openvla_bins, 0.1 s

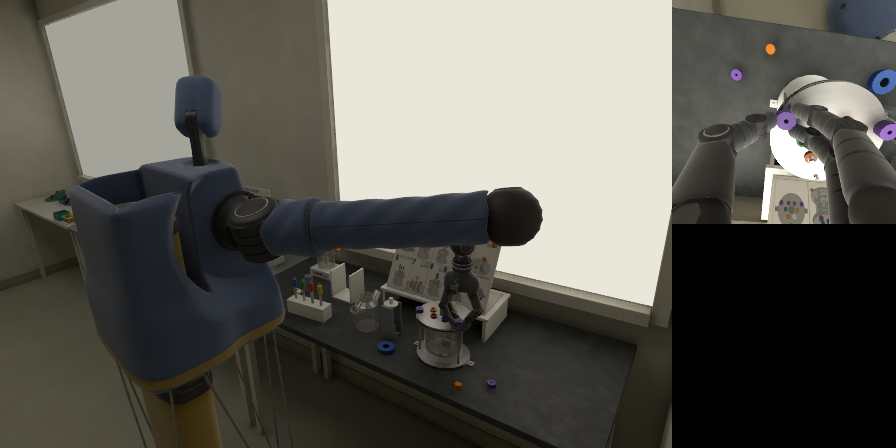R 401 307 1395, 7 94 33, -80 -14 58, 14, tips 0 -19 176, 15 18 178, -15 17 177. Base. Camera 954, -6 -94 -33

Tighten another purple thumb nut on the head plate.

127 128 128 130 162 140 1 128 128 128 128 128 128 128 128 128 128 128 128
